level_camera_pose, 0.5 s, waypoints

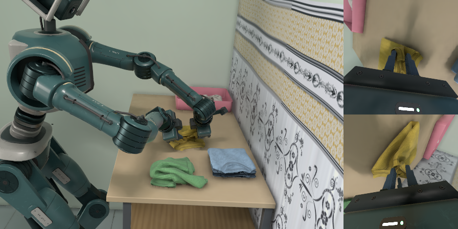R 64 592 1312, 42 57 71, -18 -71 68, 26. L 148 593 1332, 3 73 68, 19 67 -72, 26. Base. Camera 646, 2 37 93, 100 -6 0
R516648578542557571482429568026 L537648583503573568519567428026 B500500500

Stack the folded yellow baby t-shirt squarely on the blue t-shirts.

R514644571542557571482429568026 L538645577503573568519567428026
